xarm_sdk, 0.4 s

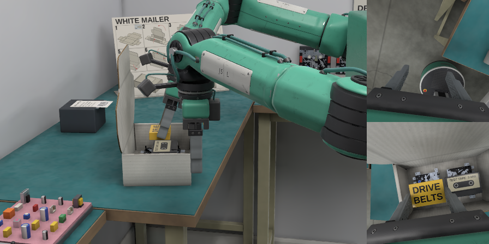R 609 -14 116, 34 -1 -94, -2 -100 1, 68. L 536 280 142, 0 0 -100, -1 -100 0, 80. Base. Camera 549 1372 524, 1 -96 -27, -100 0 -2
right.set_servo_cartesian([608.9, -13.6, 115.9, 179.6, -19.7, -0.9])
right.set_gripper_position(525)
left.set_servo_cartesian([535.8, 280.4, 141.9, 179.8, -0.2, -0.5])
left.set_gripper_position(618)
base.move(0.0, 0.0, 0.0)

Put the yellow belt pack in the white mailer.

right.set_servo_cartesian([608.5, -12.3, 76.5, 179.6, -20.2, -0.9])
right.set_gripper_position(457)
left.set_servo_cartesian([571.3, 244.3, 164.8, 170.2, -4.4, -21.5])
left.set_gripper_position(516)
